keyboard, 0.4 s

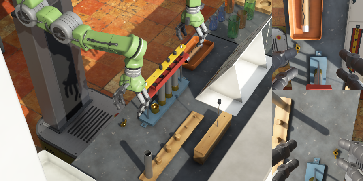R -91 1245 1149, -10 97 -21, -91 -1 42, 66, tips 18 -41 146, 18 41 146, -18 41 146, -18 -41 147. L 167 1243 1537, 0 100 1, 81 1 -58, 67, tips 18 42 147, 18 -42 146, -18 -42 147, -18 42 147. Base. Camera 2147, -4 71 70, 100 6 0

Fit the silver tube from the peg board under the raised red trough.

R> a24 f26 s64 k24 q16 j7 L> a45 r10 s71 q1
